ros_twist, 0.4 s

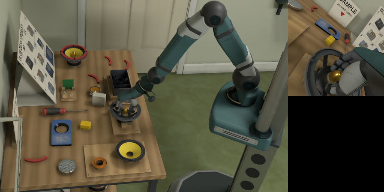R 510 196 52, -1 3 -100, 95 32 0, 33, tips 15 22 124, 24 71 126, 6 70 125. Base. Camera 38 1463 1278, 23 -74 -64, -92 -38 10

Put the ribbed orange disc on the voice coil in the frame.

twist: {linear: {x: 0.000, y: 0.000, z: 0.046}, angular: {x: 0.00, y: 0.00, z: 0.00}}
gripper: {position: 0.049}
thumb: {thumb_x: 0.000, thumb_y: -0.013, thumb_z: 0.000}
index: {index_x: -0.003, index_y: 0.016, index_z: -0.003}
middle: {middle_x: 0.000, middle_y: 0.019, middle_z: -0.001}
cmd_vel: {linear: {x: 0.000, y: 0.000}, angular: {z: 0.000}}
